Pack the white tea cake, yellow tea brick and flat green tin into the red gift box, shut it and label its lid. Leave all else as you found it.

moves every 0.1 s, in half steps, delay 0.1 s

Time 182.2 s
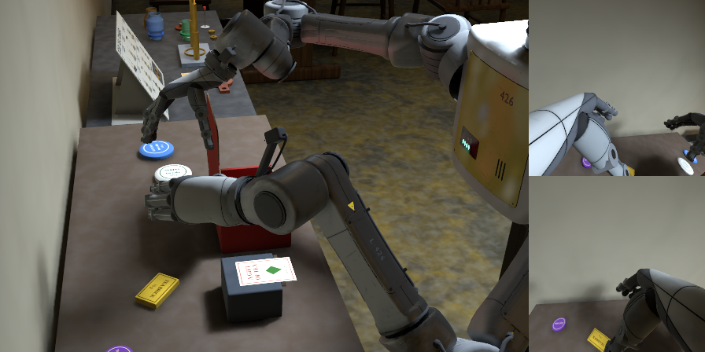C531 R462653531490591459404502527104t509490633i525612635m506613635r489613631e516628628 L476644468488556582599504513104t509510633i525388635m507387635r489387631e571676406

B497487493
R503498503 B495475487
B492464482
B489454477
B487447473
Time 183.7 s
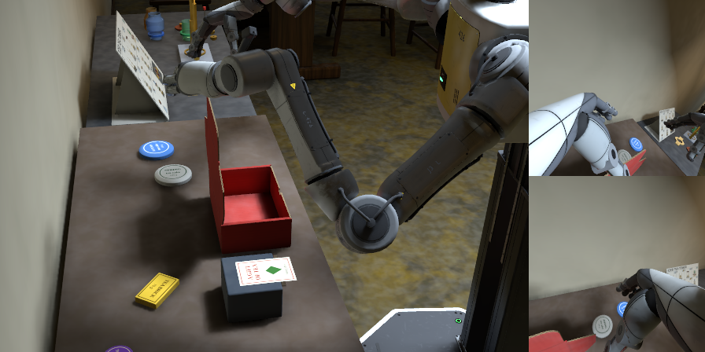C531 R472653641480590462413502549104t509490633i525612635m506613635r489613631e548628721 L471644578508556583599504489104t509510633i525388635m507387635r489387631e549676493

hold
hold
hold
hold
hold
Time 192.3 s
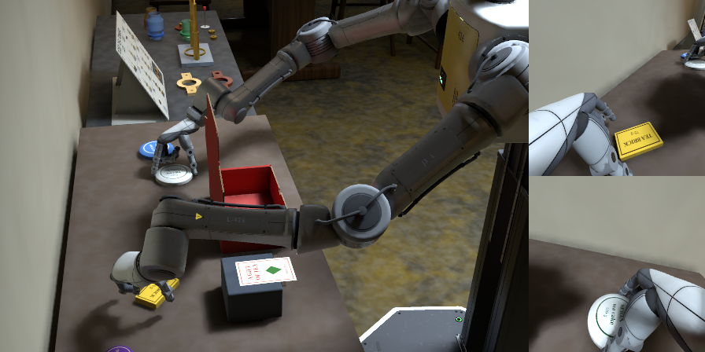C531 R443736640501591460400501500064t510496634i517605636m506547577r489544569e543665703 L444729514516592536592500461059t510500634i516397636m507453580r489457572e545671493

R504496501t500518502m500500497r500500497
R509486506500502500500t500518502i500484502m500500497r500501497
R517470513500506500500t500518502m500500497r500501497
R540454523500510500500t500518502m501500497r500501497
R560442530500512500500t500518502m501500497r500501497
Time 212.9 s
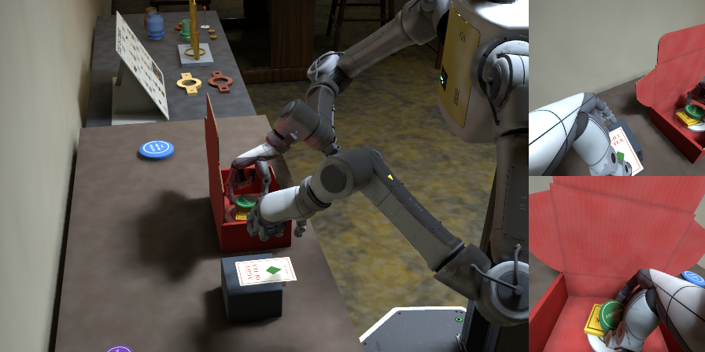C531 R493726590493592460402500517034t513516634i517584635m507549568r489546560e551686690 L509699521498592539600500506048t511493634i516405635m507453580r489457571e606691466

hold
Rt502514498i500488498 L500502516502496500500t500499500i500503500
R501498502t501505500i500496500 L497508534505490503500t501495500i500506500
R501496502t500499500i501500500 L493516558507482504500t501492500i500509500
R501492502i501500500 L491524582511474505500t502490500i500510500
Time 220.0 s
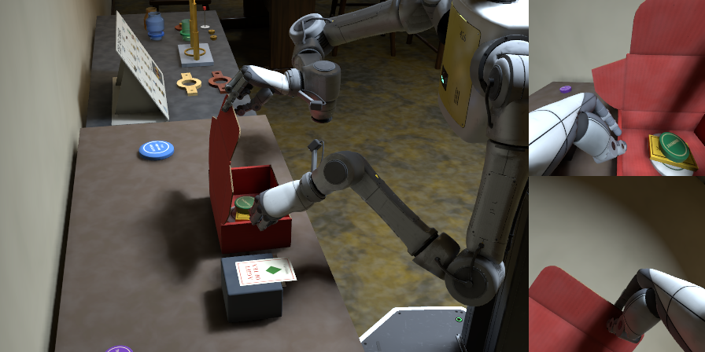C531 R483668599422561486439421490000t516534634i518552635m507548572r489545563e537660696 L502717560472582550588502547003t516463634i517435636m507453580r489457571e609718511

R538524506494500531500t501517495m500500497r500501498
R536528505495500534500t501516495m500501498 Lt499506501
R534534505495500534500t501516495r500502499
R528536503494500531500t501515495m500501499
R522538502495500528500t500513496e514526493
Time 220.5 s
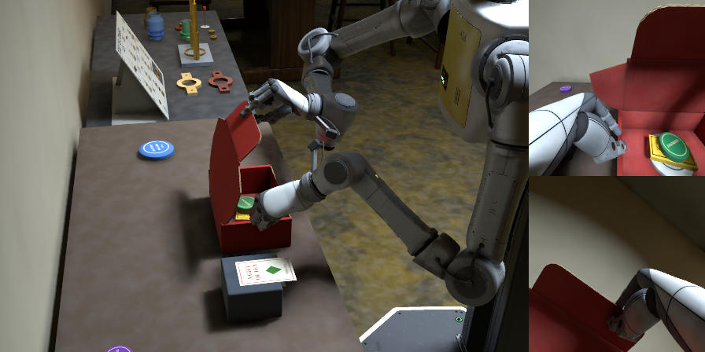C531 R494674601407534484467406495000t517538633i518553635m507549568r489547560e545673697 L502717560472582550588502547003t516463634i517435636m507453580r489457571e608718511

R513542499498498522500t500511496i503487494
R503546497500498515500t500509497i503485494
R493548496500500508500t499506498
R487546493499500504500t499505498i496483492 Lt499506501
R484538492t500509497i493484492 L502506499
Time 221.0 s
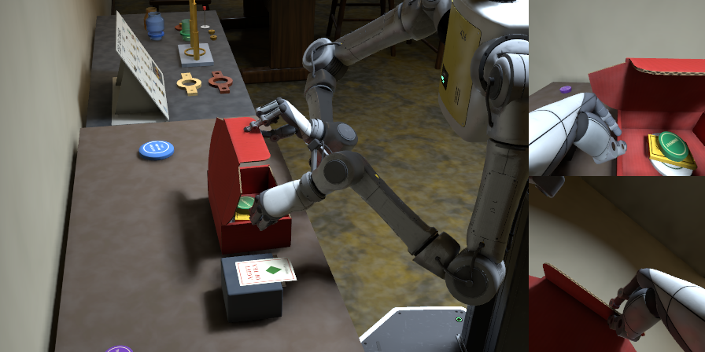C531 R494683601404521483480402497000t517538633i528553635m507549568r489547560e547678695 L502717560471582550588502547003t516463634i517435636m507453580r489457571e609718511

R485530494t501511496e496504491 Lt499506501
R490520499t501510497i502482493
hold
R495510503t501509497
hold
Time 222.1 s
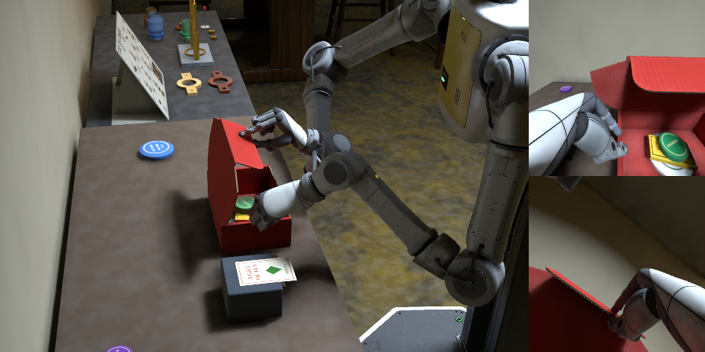C531 R493687599403519482481402497001t516537633i518559637m507549568r489547560e547679693 L502717560471582550588502548006t516467635i517436635m507453580r489457571e608718511

Rt500510497
Rt500510497 Lt500501500
Rt500509497i504479491 Lt500501500
Rt500509497 Lt500499500
Rt500507498i503484494 Lt500501500i499498499
R497498505502502492500t500503500i501495499 Lt499504500i499494499
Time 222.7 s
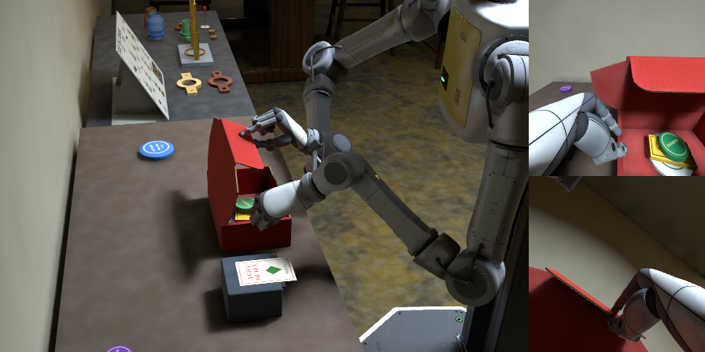C531 R493687599403519482481402497001t516537633i517559636m507549568r489547560e547679693 L502717560471582550588502548007t516467635i517435636m507453580r489457571e609718511

R497486505503502488500t500499500i500501500 Lt499508499i499491499
R497474503504502483500 L500498500t498512499i499489500
R499464504504500478500 Lt498513499
R498458501505500474500t500498500i500502500e488470515 L504490501t498510500i500497501
R498454500506500470500t500497500i499507500e483466510 L504478499
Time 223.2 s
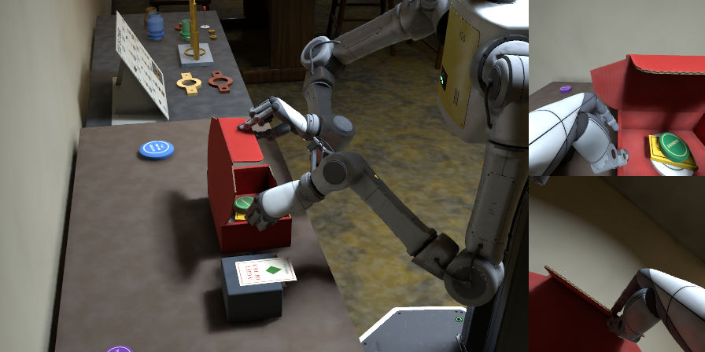C531 R492682600407534484467406494001t516536633i518557636m507549567r489547560e546676695 L502717560472582550588502548024t514478634i516423635m507453580r489457571e608718511

R516452502506500470500t499493500i498515500m500499504r500499503e487472511 L503454495495498497500t500498500
R532450510503500472500t498489500i498520496m500498507r500497507e493478513 L501432490491496494500t501495501
R526452534499504471500t498487501i499516498m500499505r500497507e501476527 L498414485490492491500
R512460557495508470500i500507500m500498505r500498506e509468544 L495406480486490488500t501497500
R495474567491510469500t499496501i500500502m500500506r500499504e516464552 L487406478485490486500
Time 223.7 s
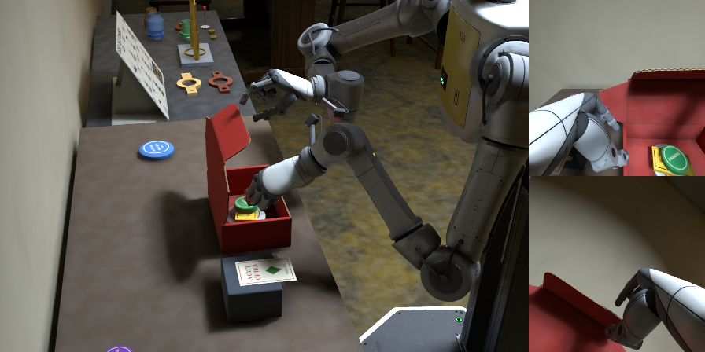C531 R496670605421559486441419493024t514523634i516579634m507547574r489544567e544669700 L502701557473586544586500551022t514477635i516423636m507453580r489457571e596716512

R479486565491510471500t500501500i500498501r500500503e518464550 L479412478487492486500
R478496546493510478500m500500502e511474536 L476430481488494489500e401452499
R485498527494508482500t500502500m500500502 L474452487490494491500e410420417
R487498517495506486500t500502500i500499500 L477466486491494494500e418392368
R488500515497506487500t500503500 L478468480493494494500e433388384
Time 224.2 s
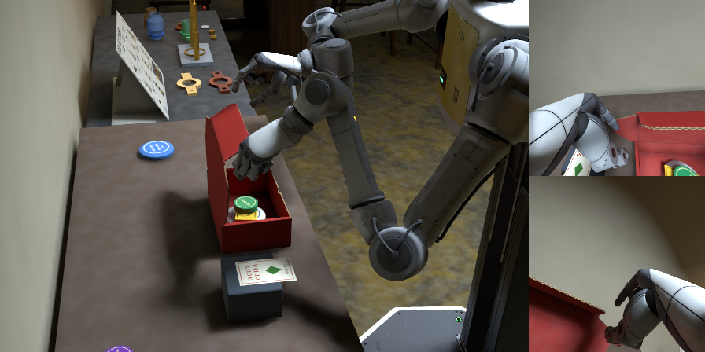C531 R492669619436575486424435503023t514522634i516577636m507546580r489544571e547660711 L496683552480593532582498558021t514476634i516423636m507453580r489457571e569702507

R480502520494506482500 L466476481494494492500e442398421
R471506526492508475500 L445490482490492489500e447408449
R463512525489512470500 L444502484490494489500e457426473
R460516521490512468500 L460508488493496494500e475454483
R462516513490512468500 L479508493e489478493
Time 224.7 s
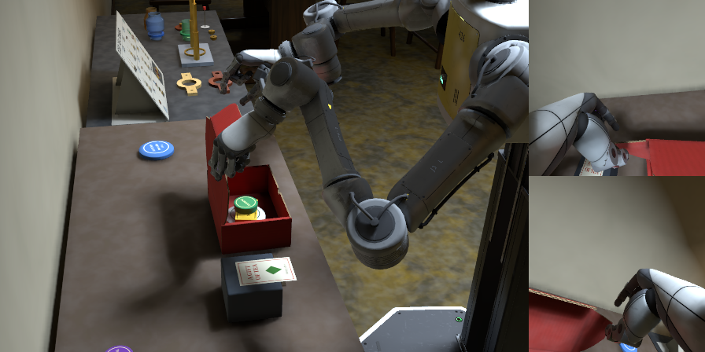C531 R484672624453587485412455514021t514525634i516577636m507546580r489544571e547655714 L484680547486596523578496563021t514476634i516423636m507453580r489457571e553676487

R463516509490512468500 L495502497500498500500
R461518507490510468500
R459520506490510468500 L504498501
R459520506490512468500
R464516505491512471500
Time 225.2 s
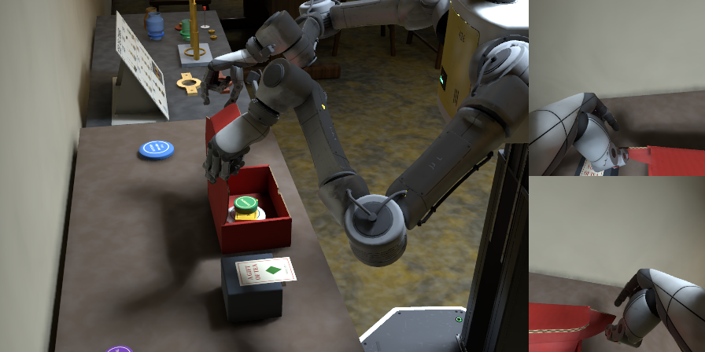C531 R474678626480596479405486527021t514525634i516577636m507546580r489544571e543652711 L482681546486597522577496564021t514476634i516423636m507453580r489457571e552673486

R472512505493508478500
R484506504495506486500
R493500504496504493500
hold
hold
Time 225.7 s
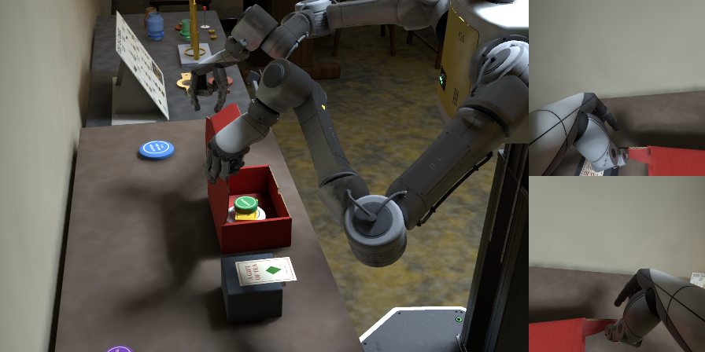C531 R468681627494596474406503533021t514525634i516577636m507546580r489544571e540650708 L482681546486597522577496564021t514476634i516423636m507453580r489457571e552673486

hold
R503508497502498500500t500503500i500496500 L506506500t500498500i500505499e501496494
R503518497t501504500i500494500 L510516501500498502500t501496500i500506499e505494487
R503532497500498500500t501504500i500494500 L510530501i500505500e511494482
R502540499t501504500i500494500 L509538498t501496500i500504500e514504485
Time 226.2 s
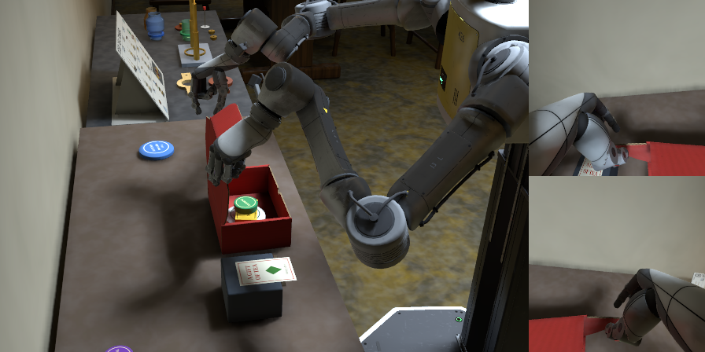C531 R468684627495597475405503532016t515528634i516573636m507546580r489544571e540651708 L483684547485596522576497564016t515473634i516428635m507453580r489457571e553673484

R502534500t500504500i500494500 L505534497t501497500i500504500e512510493
R502522500t501504500i501494500 L502524499t500497500i500505500
R502510499t501504500i501493500 L502510500t500496500i500504500
Rt501504500i501494500 Li500504500
Rt501504500i501493500 Lt501496500i501505500
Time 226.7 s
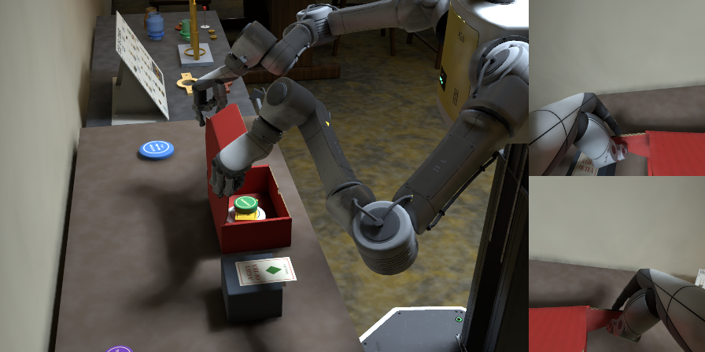C531 R468691627495597475405503532005t516533634i517563636m507547580r489544571e542655707 L484691546485596522576497564008t516468634i517434635m507453580r489457571e555674482

Rt501504500i501493499 Lt501496500
Rt501504500 Li501505500
Rt501504500i500499499 Lt500497500i500505500
Rt501504500 Lt500497500i500505500
R502498500500500502500t500503499i500496499m500500499 Lt500496501i500505500
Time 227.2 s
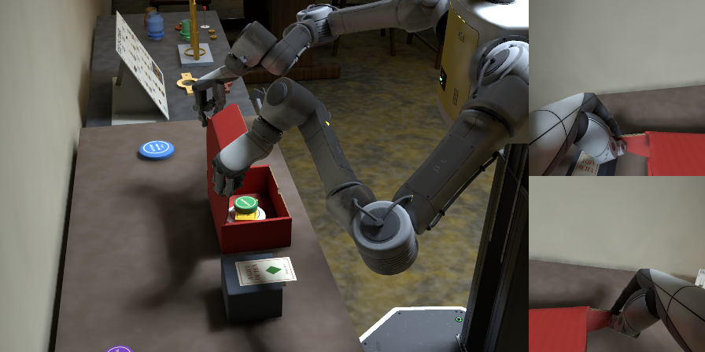C531 R468691627495597475405503532000t517539634i518558635m507547580r489544571e542656707 L484691546485596522576497564000t516463634i518441636m507453580r489457571e556674482

R506498501498504501500t500507498i501489497m500500497r500500498e501498502 L506498501503496503500
R512498503493508502500t501512495i503484494m500500496r500500497 L512498503507490506500t500499499
R518500503487516503500t501513495m500500496r500500497 L519502505513484507500t500494497i501508497m500500499r500500499
R526502503481522503500t501514495i502486494m500500497r500500497 L525502506516478510500t501489496i502513495m500500496r500500497
R531500502476526504500t501513496i501486495m500500497r500500497 L527502507519474513500t501486495i503515494
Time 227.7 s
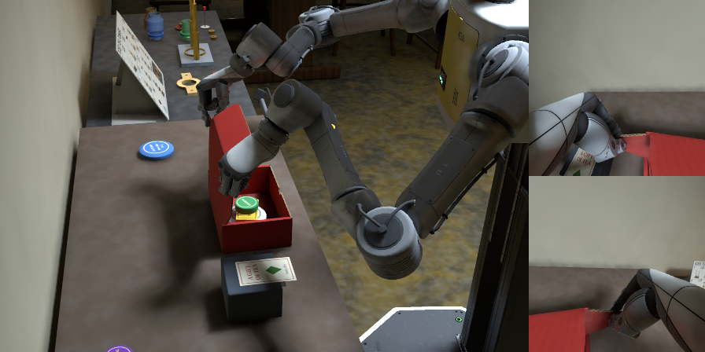C531 R471691627490594468408504540000t517540634i519555635m507547576r489544568e544657709 L486691547479594527570496571000t517460634i518444636m507453579r489456571e558677483

R531502500476528506500t501513496m500500497r500501497 L529502509521472514500t501487496m500500497r500500497
R530504495474528506500t501513496m500500497r500501497 L528504513521472514500t501487496m500500497r500500497
R529504491474526504500t501512496m500500497r500501497 L525504517522472512500t501489496i502515494m500500497r500500497
R530506489474526504500t501512496i503485494m500500497r500501497 L524504521524472512500t500490496m500500497r500500497e519538530
R530506487474528504500t500511496m500501497r500501497 L523506522523474514500t501490497m500500497r500499497e523540533
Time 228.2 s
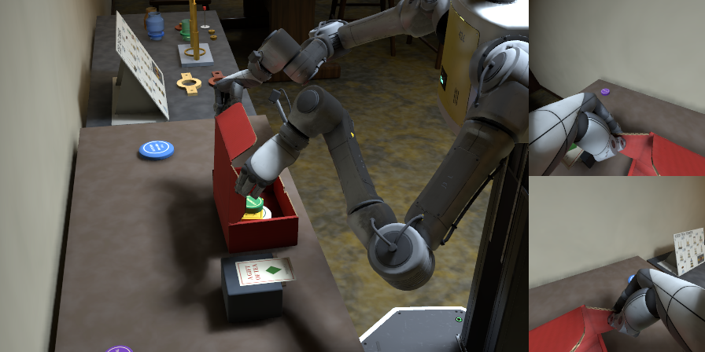C531 R478692627474583450423513562000t517541634i518556636m507547571r489545562e553671711 L493692550457582537548486587000t517457633i521443636m507453573r489456565e566691489

R529508485472528503500t500511496r500501498 L521508524523474514500t500491497m500500497r500499497e527550546
R525508484472526505500t500511496m500501498r500501499 L518506525523474514500e528550551
R521508483474526506500t500511496m500501499 L516508527523474514500t501491497m500499497r500499498e525542546
R521508481474526504500t500512496e521546474 L514508526523474514500e525538546
R522510477472524503500t500512496e524548471 L511508528525474515500e537548565
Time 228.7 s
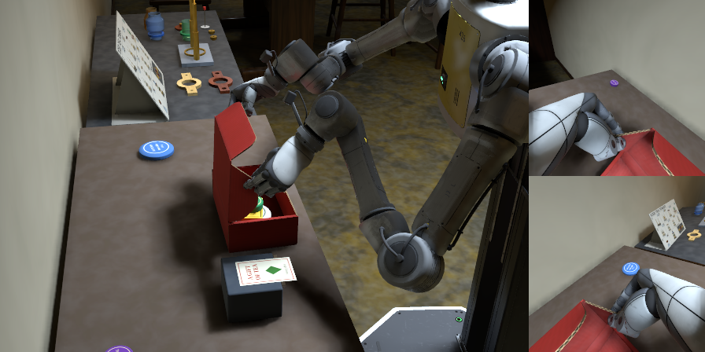C531 R483693623458569441438526574000t517541634i519555636m507548568r489546560e559682707 L497693555439569540530474592000t517458633i521444636m507452569r489455561e572701498

R520510472472524505500t500512496 L507510531525476517500r500499499e549556585
R520510472471524507500t501513495e536566449 L507510531523476516500e552552588
R520512472473522508500t501513495e549574438 L509510529523478516500e550540579
R524516477480514507500t501514496e559570445 L514516524517484515500t503487496e550528548
R529524483485508509500t501515496e569562458 L522522520509492515500e549520519
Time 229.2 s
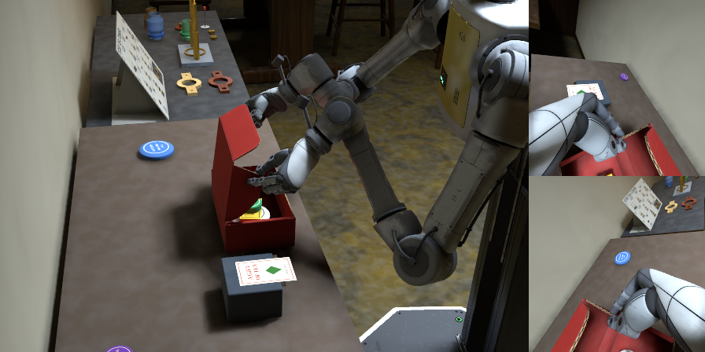C531 R488695618440550438454542578000t516538634i519557636m507549568r489546560e572701693 L499695562421549536513457589000t517461634i521443636m507452568r489454560e587715520

R534532490491502512500t501516495e579554473 L529530518503498513500e562522510
R536538497495498513500e586546485 L531536514501502513500e575524507
R533542500497496512500e581534498 L531540510499504512500t504485495
R529546499498494510500e579526499 L529544507497506512500t505484495
R524548502499494510500e579524498 L526548505496506509500t505484495e566508484
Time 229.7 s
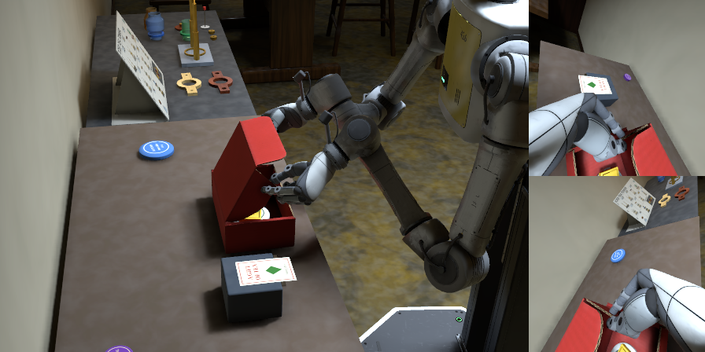C531 R497703619434540437450540577000t516536635i520555636m507549568r489546560e593712690 L507703565415540534517460590000t516462635i521444636m507452568r489454560e605719519

R521548505504494509500e568514507 L522548502494508507500t505484495i499515494e572510500
R515540508506492508500 L515540498493508504500t505484495e565506502
R510532509507492504500 L510530494491508502500t506484494i500514494e550504505
R505520503504494501500 L505518495t506484494i502512495e528502503
Lt506483495
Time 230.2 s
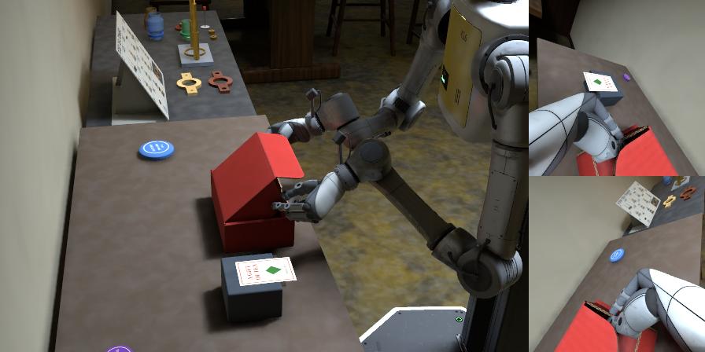C531 R500712621434539436445533577000t516537635i520555636m507549568r489546560e604713692 L511712564415538535523467592000t516463634i518445635m507452568r489454560e618721520

Lt506484495i502511496
Ri500487495 Lt506484495
R500502498t503513496i501490496 Lt506484495
Rt501504499i501497499 Lt506484495
R500502500t500499500i501500500 Lt506484495
Ri500501500 Lt506484495
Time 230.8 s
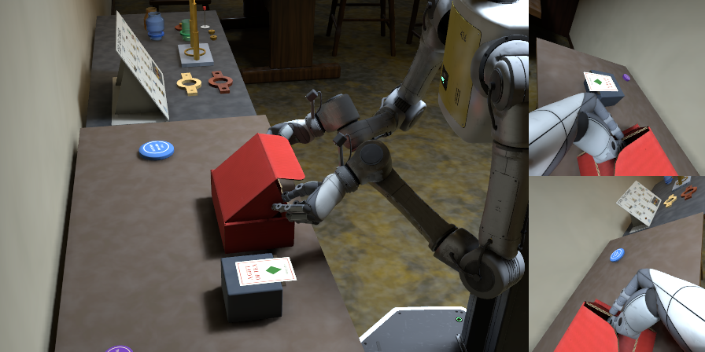C531 R500712622434539436445533576000t516536635i520556636m507549568r489546560e605713693 L511712563415538535523467592000t516463634i518445635m507452568r489454560e620721520

R500500500 Lt506484495
Rt500500499i500501500 Lt507483495
R504498501t500498500i500503500 Lt507483495
R514492503t499494499i499510499m500499504r500499503 Lt507483495
R522484510t499492499i498517499m500499506r500499506 Lt507484495
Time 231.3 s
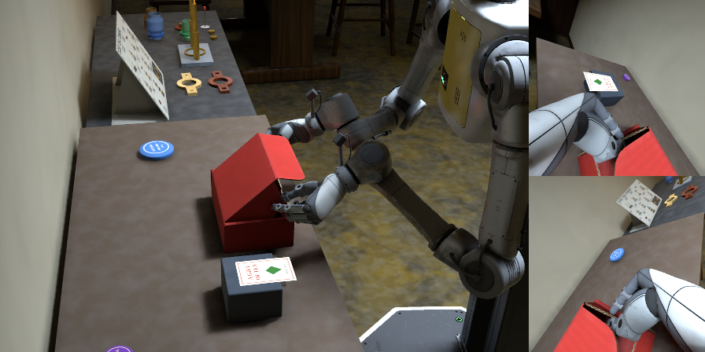C531 R501712622435539435444533576004t516533635i520559636m507548568r489546560e605713694 L511712563415538535523467592000t516462634i518445635m507452568r489454560e620721520

R525482533t498491500i497515500m500500506r500499506 Lt507484495
R523480553502498500500t499491500i498512500m500500507r500499506e523476553 Lt507484495
R509460554509490498500t499490500i499509500m500500506r500498505e490458572 Lt507484495
R493440542517482496500t498491500i499509500m500500502e453444577 Lt507484495
R486432513524476496500t499494500m500500502e426440564 Lt507484495
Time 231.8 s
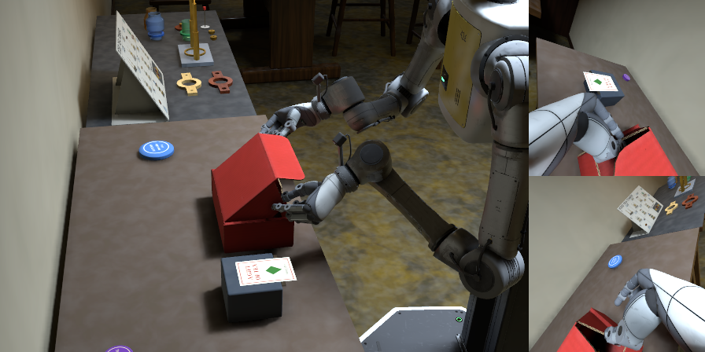C531 R505705633438543434441530575028t513519634i517580635m507547578r489544570e608707705 L511712564415538535523467592000t516462634i518445636m507452568r489454560e619721520

R489434487526472496500t500498500r500500501e412446544 Lt507484495
R493440469526472496500t500501500e409450526 Lt507484495
R497448462526472496500t500502500 Lt507484495
R499456454526472494500 Lt507484495
R503466447526472494500 Lt507484495
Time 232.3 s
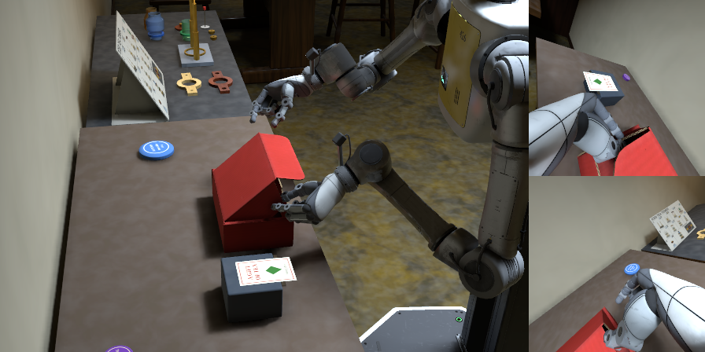C531 R503689626460563433422515561032t513517634i516584635m507547580r489543571e581691715 L511712564415538535523467592000t516462634i518445635m507452568r489454560e620721520

R505472441526472496500 Lt507484495
R508478438524470496500e418462475 Lt507484495
R511484433524470494500e418462467 Lt507484495
R512490431526472494500e421468455 Lt508484495
R513496427526472496500e425472446 Lt508484495
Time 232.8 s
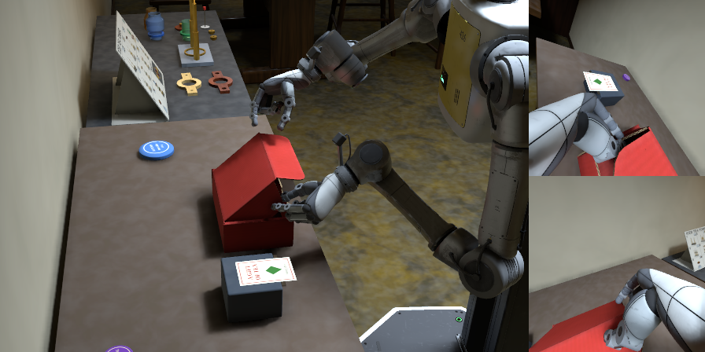C531 R506685609480579443409506540032t513517634i516584635m507547580r489543571e558682705 L511712564415538535523467592000t516462634i518445635m507452568r489454560e620721520

R513500425524472496500e430474441 Lt508483495
R513504425524472494500e433474438 Lt508483495
R513508427526472494500e440472435 Lt508483495
R513510427526472496500e445472432 Lt508484495
R512512429524472496500e452474436 Lt508484495
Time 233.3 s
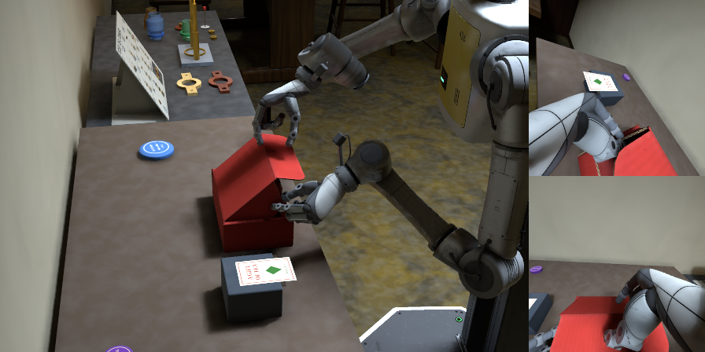C531 R510687589496592461401503516032t513517634i516584635m507547580r489543571e540674687 L511712564415538535523467592000t516462634i518445635m507452568r489454560e620721520

R510520437522476495500e463480441 Lt508483495
R505526448517480496500e475486452 Lt508483495
R502530468509488498500 Lt508483495
R499528487502496500500 Lt508483494
R499514498 Lt508483494
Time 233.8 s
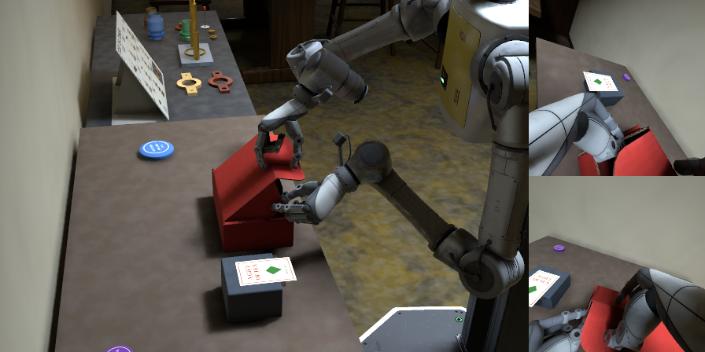C531 R511695578504596473400504501032t513517634i516584635m507547580r489543571e535672676 L511712563415538535523467592000t516462634i518445635m507452568r489454560e620721520

Lt508483494
R502502500 Lt508484495
Lt508484495
Rt500501500 Lt508484495
Lt506488496i501509497
L502500499t502496499i500503499
Lt500501500i500499500
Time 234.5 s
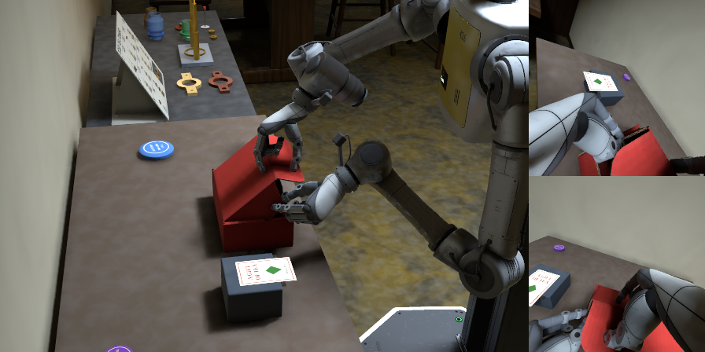C531 R511695578504596473400504501033t513517634i516584635m507547580r489543571e535673676 L511712563415538535523467592000t516462634i518445636m507452568r489454560e620721520

Ri500500501 L500500498
Rt500502500 L503498497i500499500
Lt500499500i500499500
L505496497t500501500i500496500
Ri500499500 L515490498t499505499i499491500m500501503r500501503
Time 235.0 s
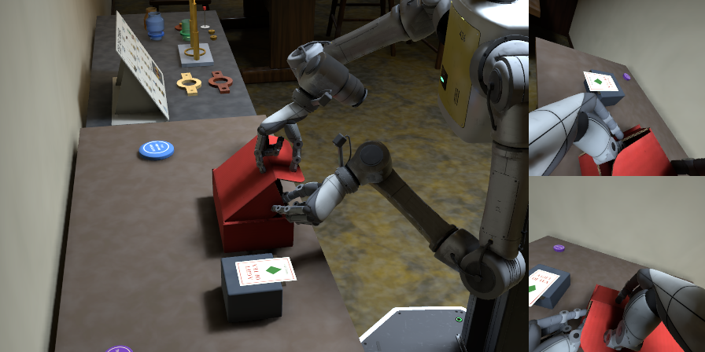C531 R511695578504596473400504501032t513517634i516584636m507547580r489543571e536673676 L511712563415539536523466591002t516465635i518443636m507452568r489454560e620721519

L526484494t499505499i498490500m500503505r500502506
L537482478t499504499m500501507r500503507
Ri500500499 L538486458500502500500t500501500r500501506e534492457
Rt500501499 L520492447494514500500t500499500m500500503r500500505e522482423
L496496450487526503500t501497500m500500502r500500503e505472400
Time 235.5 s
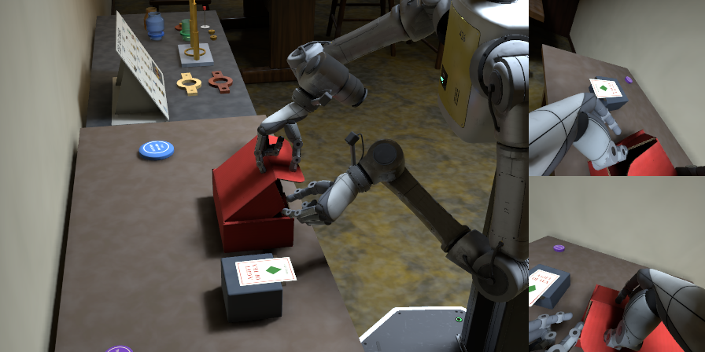C531 R511695578504596473400504501032t513518634i516584636m507547580r489543571e535673676 L518709558415539536524466591012t515471634i517433636m507453575r489457568e626720515

L480496464484530504500m500500502e487466400
Ri500499500 L472496478484532504500t501497500m500500502r500500501e474462409
L471498484483534504500m500500502e470460414
L471498484483534504500m500500502e468454415
Rt500500501 L471500484483534504500m500499502e467448419
